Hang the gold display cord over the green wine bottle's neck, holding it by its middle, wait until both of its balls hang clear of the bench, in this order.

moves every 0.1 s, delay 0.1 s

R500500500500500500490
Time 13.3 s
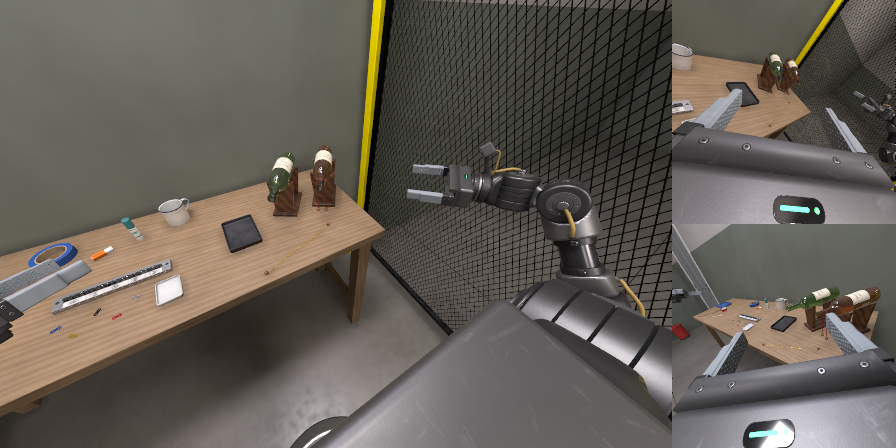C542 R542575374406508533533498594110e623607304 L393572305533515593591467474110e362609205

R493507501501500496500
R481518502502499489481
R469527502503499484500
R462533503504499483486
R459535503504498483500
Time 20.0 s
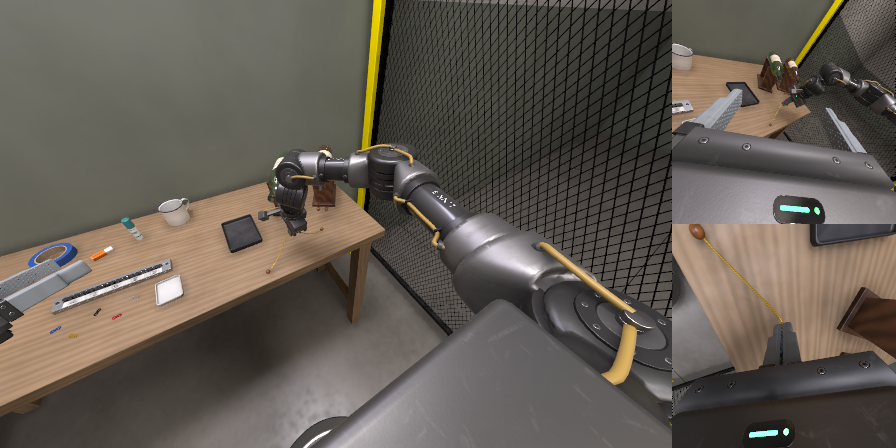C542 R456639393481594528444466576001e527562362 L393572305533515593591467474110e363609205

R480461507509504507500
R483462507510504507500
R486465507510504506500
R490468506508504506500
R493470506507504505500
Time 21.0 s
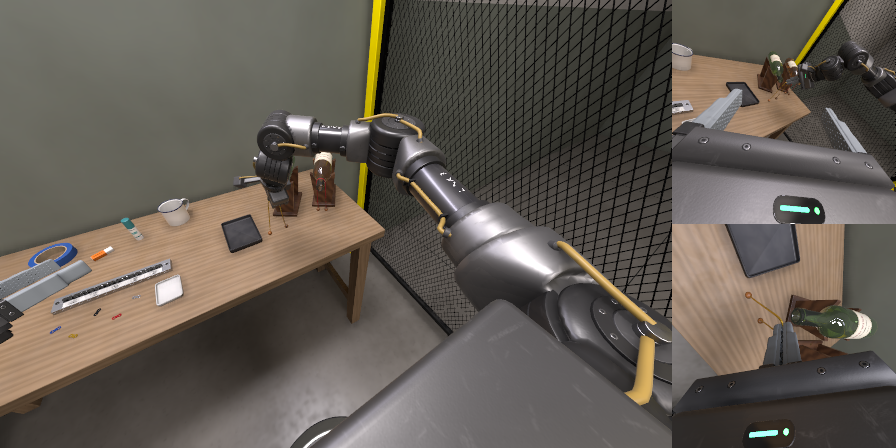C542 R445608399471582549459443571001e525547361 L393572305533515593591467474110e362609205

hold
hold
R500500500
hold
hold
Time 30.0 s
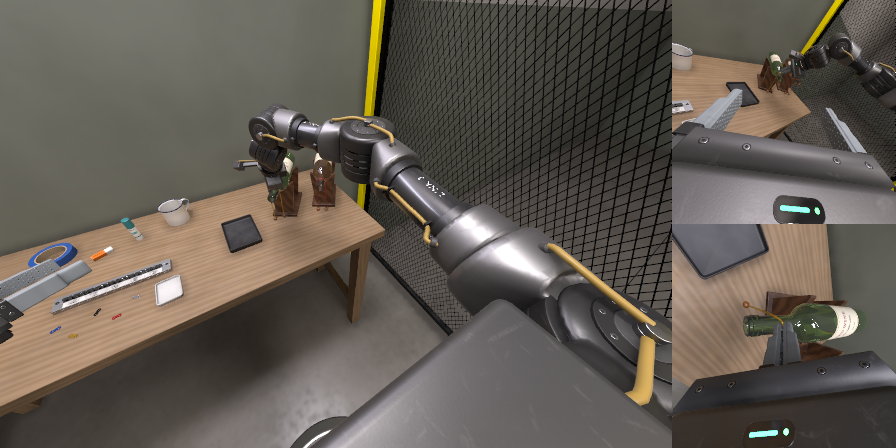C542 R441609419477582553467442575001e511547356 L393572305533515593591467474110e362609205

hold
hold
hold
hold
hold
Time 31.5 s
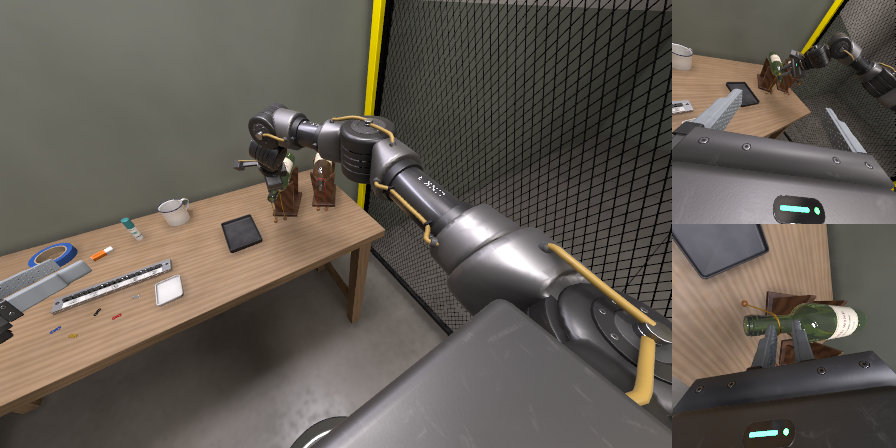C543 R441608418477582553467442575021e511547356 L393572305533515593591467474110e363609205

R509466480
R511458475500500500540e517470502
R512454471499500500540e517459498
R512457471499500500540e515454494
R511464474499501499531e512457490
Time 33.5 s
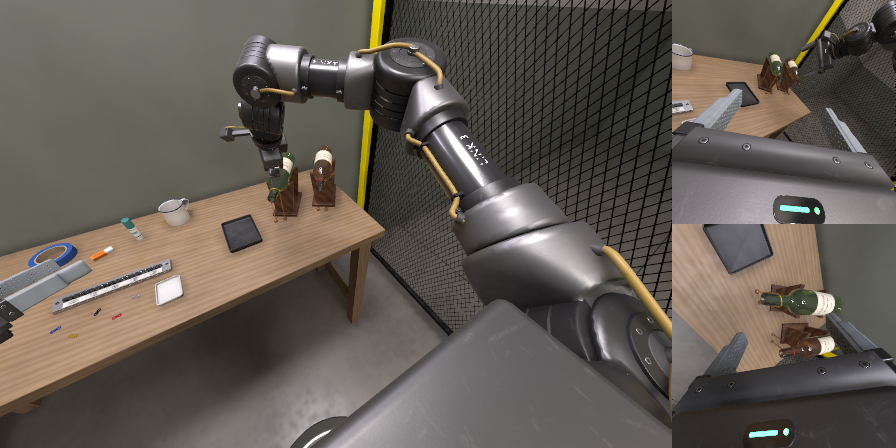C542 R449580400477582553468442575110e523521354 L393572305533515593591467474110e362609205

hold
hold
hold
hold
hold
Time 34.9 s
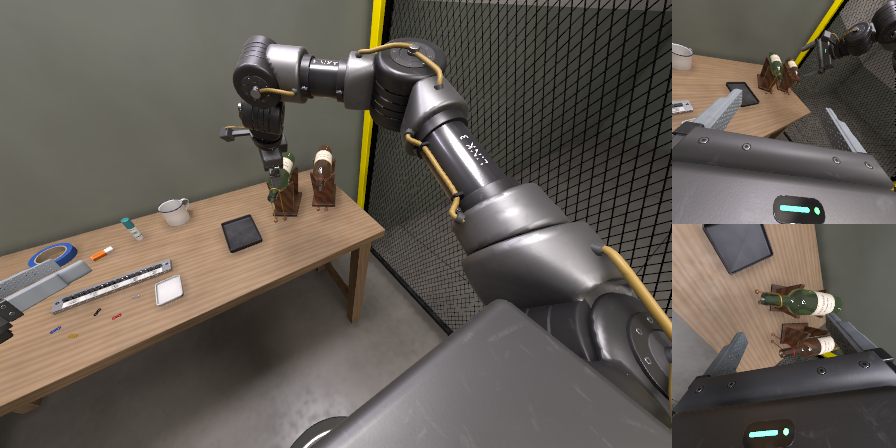C542 R449580400477582553468442575110e523521354 L393572305533515593591467474110e362609205

done
